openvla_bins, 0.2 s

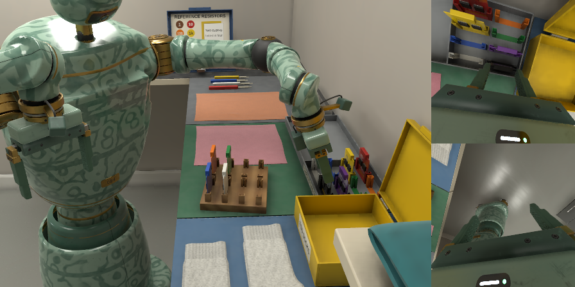R -282 60 791, 2 89 46, -69 35 -63, 110. L 247 60 1001, 36 83 44, 2 46 -89, 54. Base. Camera 595, -2 -89 -46

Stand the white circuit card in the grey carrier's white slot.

128 128 128 128 128 128 255 126 118 123 128 128 128 125 128 128 128
